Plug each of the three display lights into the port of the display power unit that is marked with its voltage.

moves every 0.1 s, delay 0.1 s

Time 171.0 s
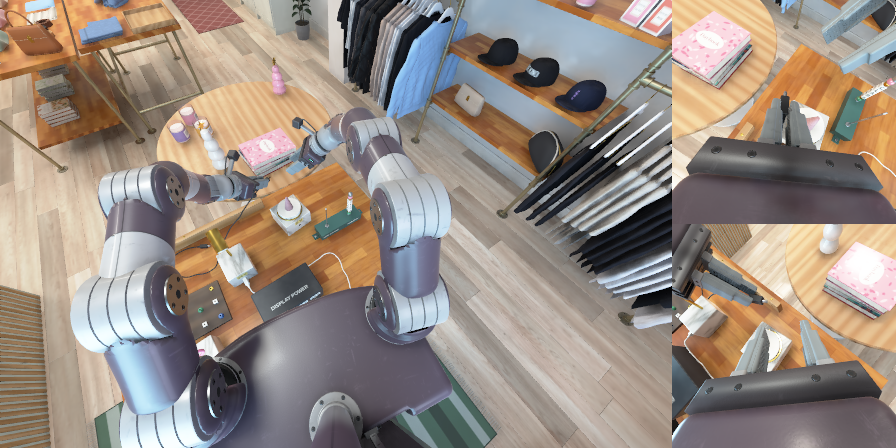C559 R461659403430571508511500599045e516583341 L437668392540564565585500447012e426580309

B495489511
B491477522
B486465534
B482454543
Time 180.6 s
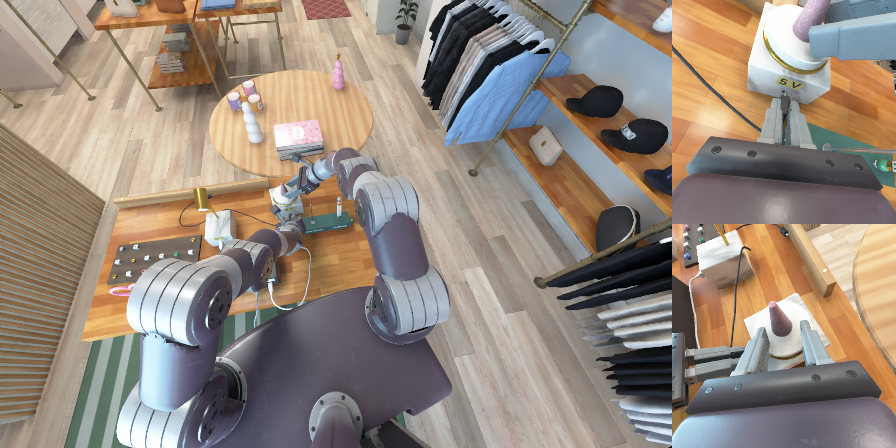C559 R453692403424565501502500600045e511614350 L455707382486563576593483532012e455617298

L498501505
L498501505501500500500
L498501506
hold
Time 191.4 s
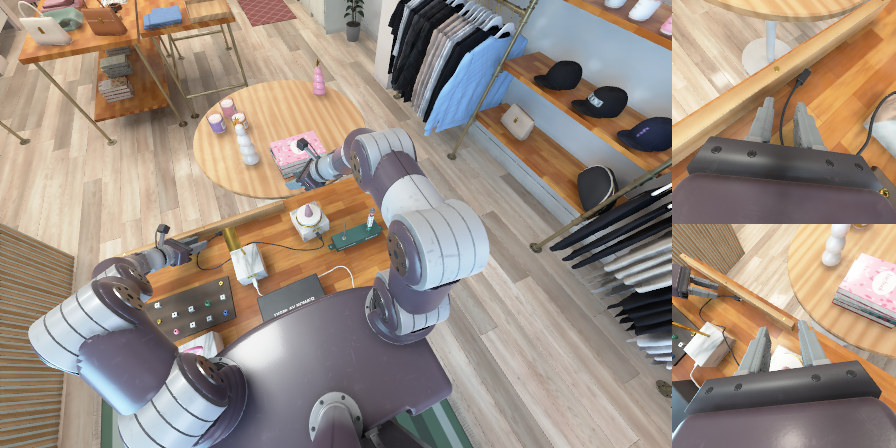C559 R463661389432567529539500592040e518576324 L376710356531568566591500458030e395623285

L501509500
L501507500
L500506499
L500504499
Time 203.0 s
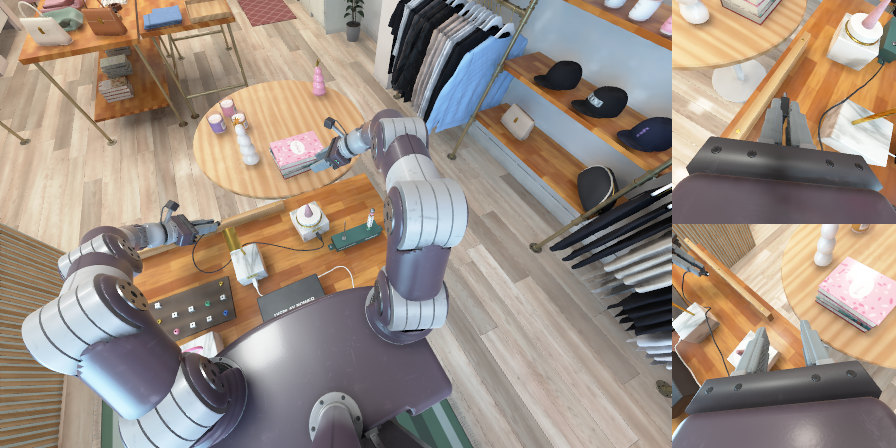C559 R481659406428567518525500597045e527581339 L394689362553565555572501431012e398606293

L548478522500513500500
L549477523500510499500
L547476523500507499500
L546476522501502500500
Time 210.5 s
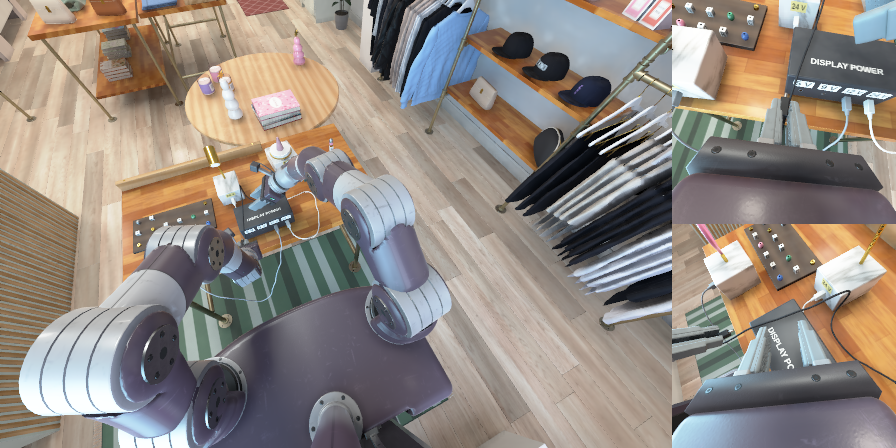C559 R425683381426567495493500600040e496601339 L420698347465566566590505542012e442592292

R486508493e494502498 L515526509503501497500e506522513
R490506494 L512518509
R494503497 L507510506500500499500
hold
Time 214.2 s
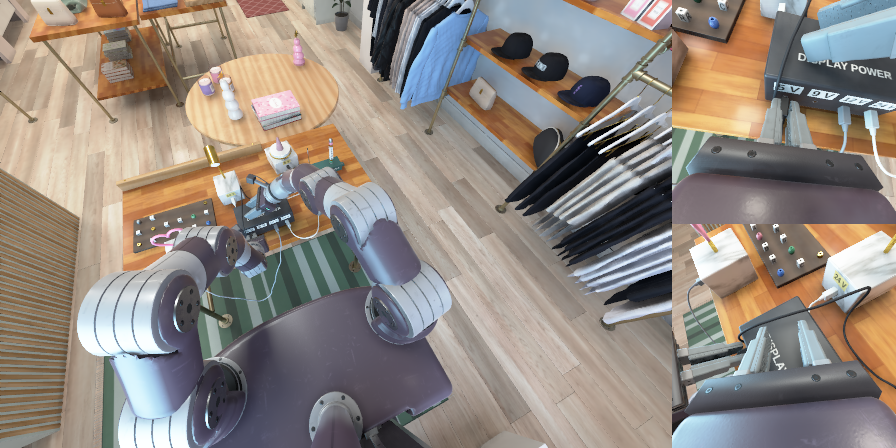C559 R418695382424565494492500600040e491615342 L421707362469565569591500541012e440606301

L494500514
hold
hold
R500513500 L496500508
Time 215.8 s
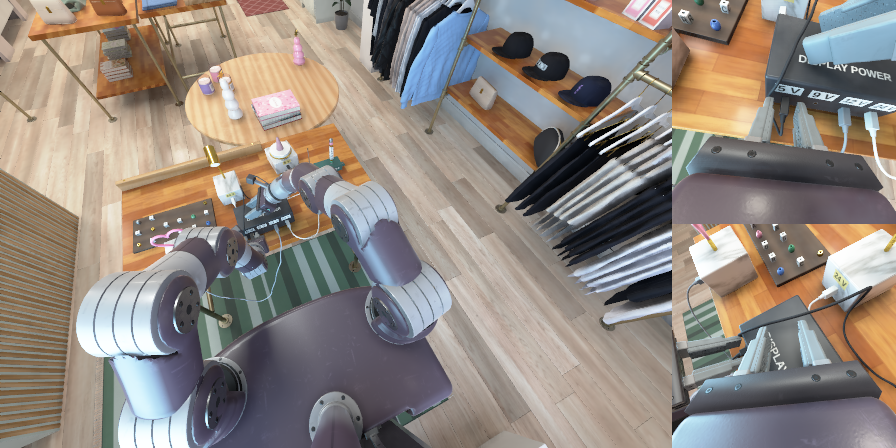C559 R419695381425566494492500600040e491614341 L421707360468564570591500542030e441606299

R508500498
R512491498 L501496498
R516481498 L503487495
R517473493 L504476490
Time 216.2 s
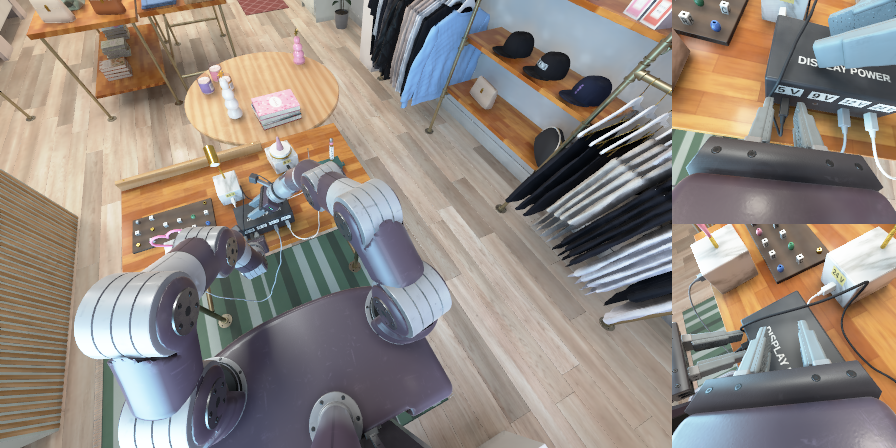C559 R423693380426567494492500600040e493611339 L422706359468564570591500542030e442605298

R514469487 L505467486
R509470483 L504464483
R505474482 L502466481
R502480485 L501474481
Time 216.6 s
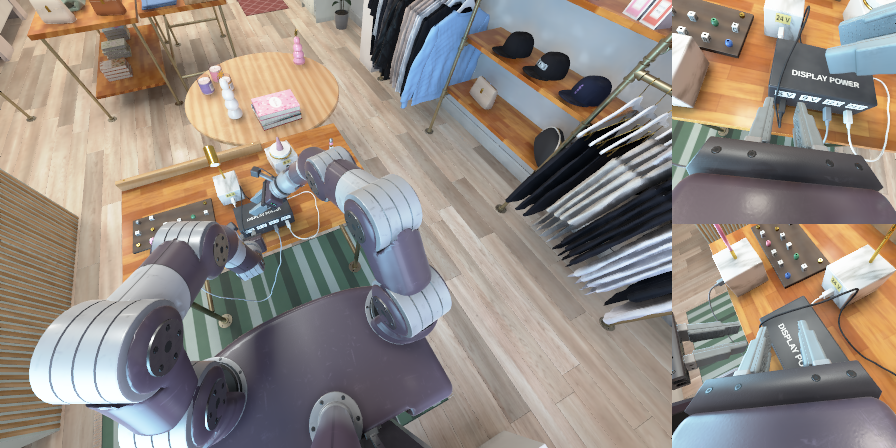C559 R428681376426567495492499600040e497597337 L423692354468563570591500541030e443592294

R502484489 L500482483
R502490492 L500491487
hold
hold
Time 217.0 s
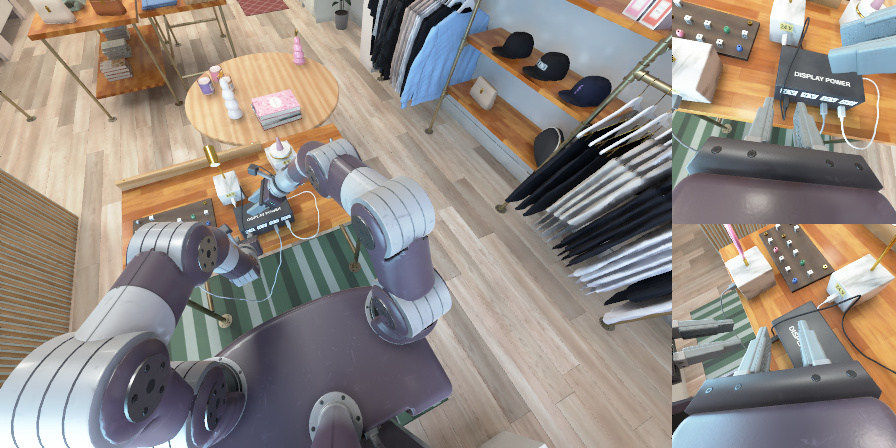C559 R429674372426567495492499600040e498589333 L424685348468564570591500542030e443583288

L500501500
hold
hold
hold
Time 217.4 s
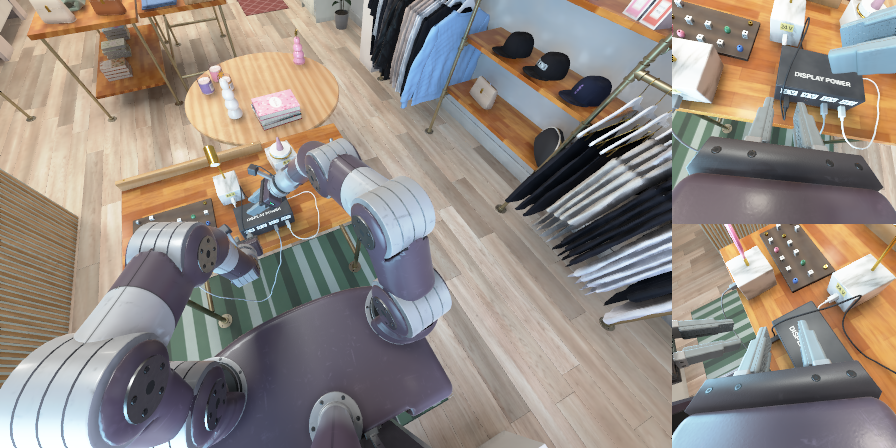C559 R429675371426567494492500600040e498589333 L423685348468564570591500542030e443583287

hold
hold
hold
hold
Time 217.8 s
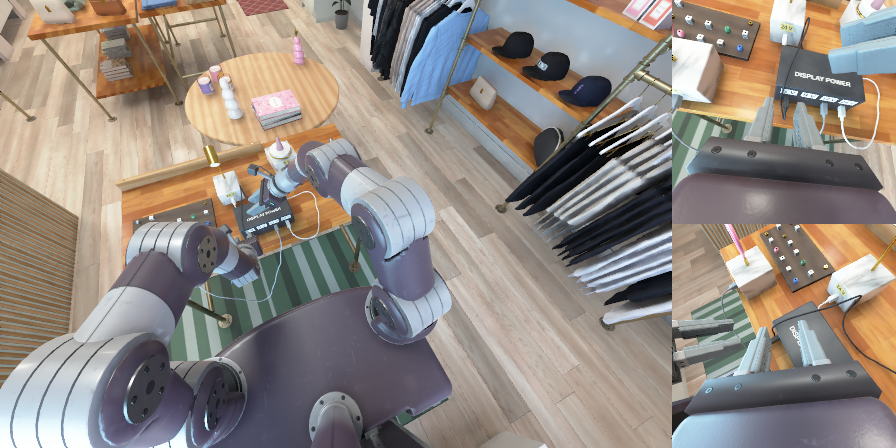C559 R429675372426567494492499600040e498589333 L423685348468564570591500542030e443583288

hold
hold
hold
hold
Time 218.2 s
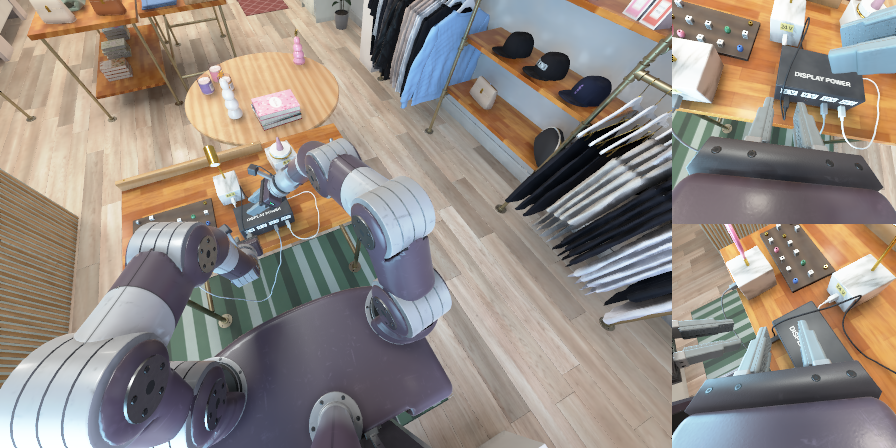C559 R429675372426567494492499600040e498589333 L423685348468564570591500542030e443583288

done
